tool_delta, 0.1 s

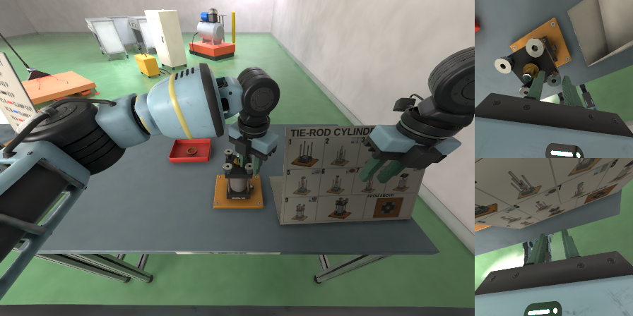R 311 283 225, -1 100 1, 100 1 -9, 30. L 35 330 297, 0 100 0, 77 0 -64, 35. Base. Head 0 45. Camera 504, 0 71 71, 100 0 0

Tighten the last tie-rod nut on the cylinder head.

R500500500500500500500 L500500499500500464500 B500500500
